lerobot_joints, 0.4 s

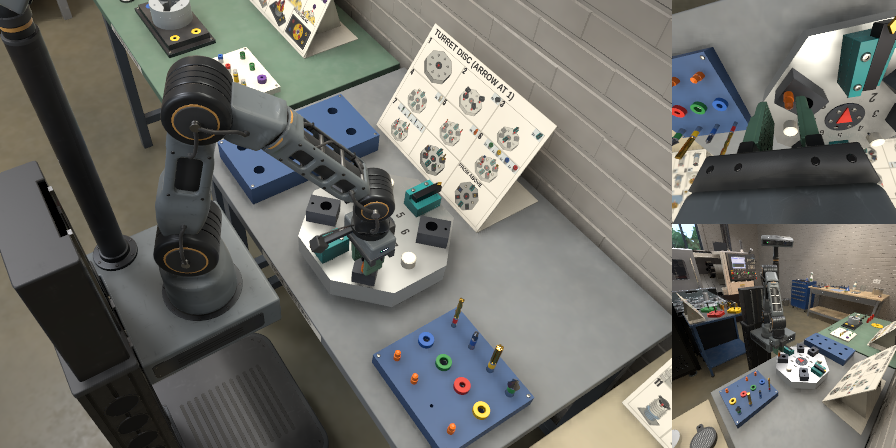R joints 28 5 130 0 44 -28, 347 -154 157, 0 0 -100, 1 100 0, 30. Torso joints 527. Base. Camera -91 -718 1153, 34 52 -78, 85 -52 2
{"j1.pos": 28.2, "j2.pos": 5.0, "j3.pos": 130.5, "j4.pos": 0.0, "j5.pos": 44.4, "j6.pos": -27.9, "grip.pos": 32, "t1.pos": 526.7, "forward.pos": 0.0, "left.pos": 0.0, "turn_left.pos": 0.0}

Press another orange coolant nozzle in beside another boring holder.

{"j1.pos": 40.1, "j2.pos": 12.5, "j3.pos": 124.7, "j4.pos": -0.1, "j5.pos": 42.8, "j6.pos": -39.7, "grip.pos": 32, "t1.pos": 526.7, "forward.pos": 0.0, "left.pos": 0.0, "turn_left.pos": 0.0}
